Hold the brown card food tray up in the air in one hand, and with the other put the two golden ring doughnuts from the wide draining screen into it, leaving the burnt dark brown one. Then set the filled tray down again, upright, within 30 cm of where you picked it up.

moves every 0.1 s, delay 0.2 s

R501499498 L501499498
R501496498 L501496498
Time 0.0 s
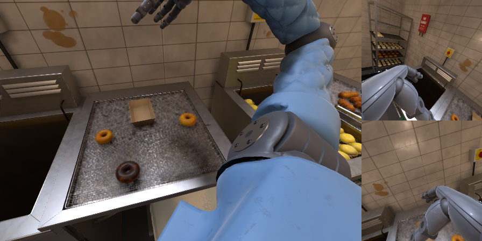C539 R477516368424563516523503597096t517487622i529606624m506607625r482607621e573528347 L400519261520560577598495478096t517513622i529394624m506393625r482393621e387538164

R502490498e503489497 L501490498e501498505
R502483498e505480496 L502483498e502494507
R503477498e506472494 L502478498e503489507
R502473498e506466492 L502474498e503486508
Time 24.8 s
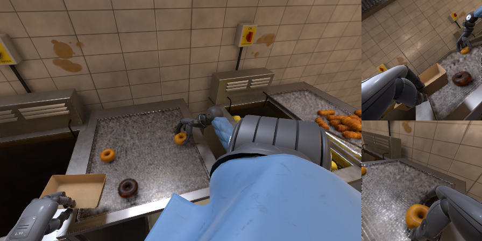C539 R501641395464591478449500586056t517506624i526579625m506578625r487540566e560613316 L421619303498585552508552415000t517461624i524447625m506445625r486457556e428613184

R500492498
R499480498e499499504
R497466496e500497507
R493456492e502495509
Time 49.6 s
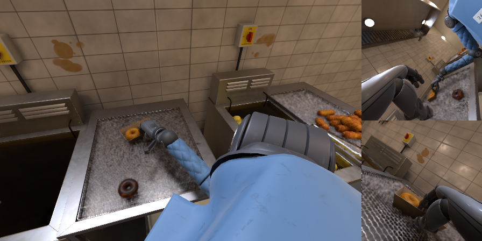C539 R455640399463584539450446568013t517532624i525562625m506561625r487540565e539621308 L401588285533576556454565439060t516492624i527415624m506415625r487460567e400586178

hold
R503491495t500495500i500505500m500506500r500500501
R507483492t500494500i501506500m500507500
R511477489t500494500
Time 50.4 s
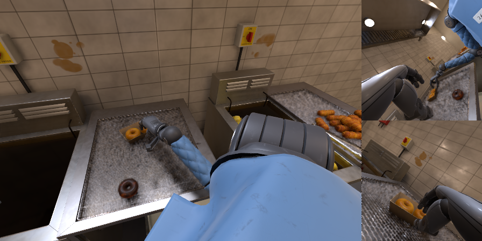C539 R460627393463584539450446568026t517526624i525568625m506568625r487540567e544621306 L401588285533576556454565439060t516492624i527415624m506415625r487460567e400586178

R518456482t500486500i501513500m500513500
R515463485
R511472488
R506485493
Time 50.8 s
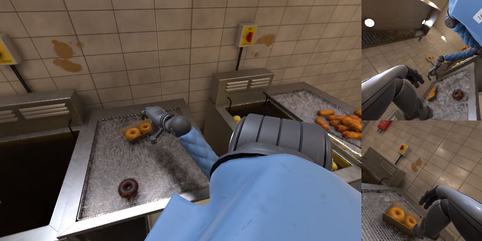C539 R467609385463584539450446568057t517510624i527584625m506584625r487540567e549620306 L401588285533576556454565439060t516492624i527415624m506415625r487460567e400586178

R502494497
hold
hold
hold
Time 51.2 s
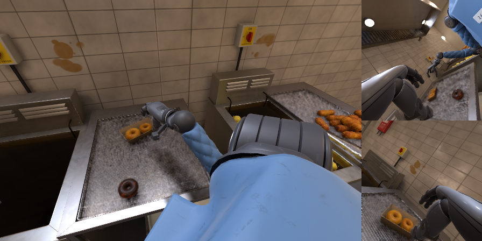C539 R469605384463584539450447568059t517509624i527584625m506585625r487540567e549619307 L401588285533576556454565439060t516492624i527415624m506415625r487460567e400586178

hold
hold
R501500500
hold
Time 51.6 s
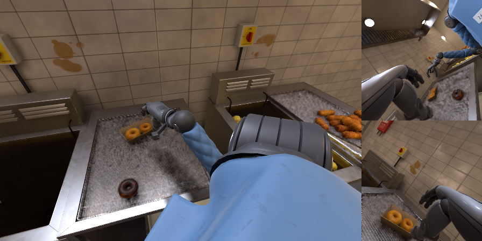C539 R469605384463584539450446568059t517509624i527584625m506585625r487540567e549619307 L401588285533576556454565439060t516492624i527415624m506415625r487460567e400586178

hold
hold
hold
hold
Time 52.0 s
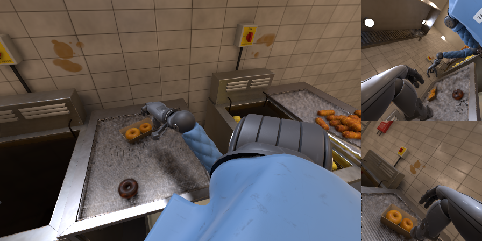C539 R469606384463584539450447568059t517509624i527584625m506585625r487540567e549619307 L401588285533576556454565439060t516492624i527415624m506415625r487460567e400586178

hold
hold
hold
hold
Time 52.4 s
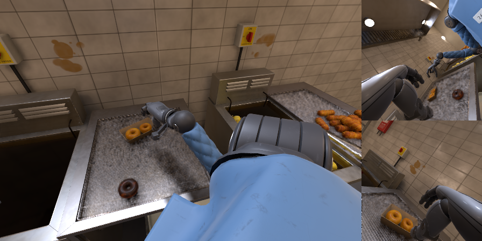C539 R469606384463584539450447568059t517509624i527584625m506585625r487540567e550619307 L401588285533576556454565439060t516492624i527415624m506415625r487460567e400586178

hold
hold
hold
hold
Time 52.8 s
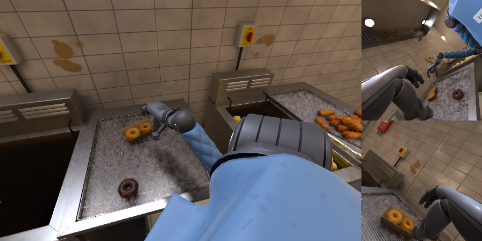C539 R469606384463584539450446568059t517509624i527584625m506585625r487540567e550619307 L401588285533576556454565439060t516492624i527415624m506415625r487460567e400586178

hold
hold
hold
hold
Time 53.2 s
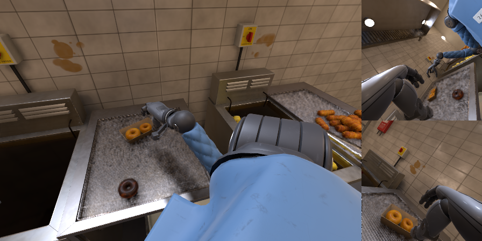C539 R469606384463584539450446568059t517509624i527584625m506585625r487540567e549619307 L401588285533576556454565439060t516492624i527415624m506415625r487460567e400586178

done
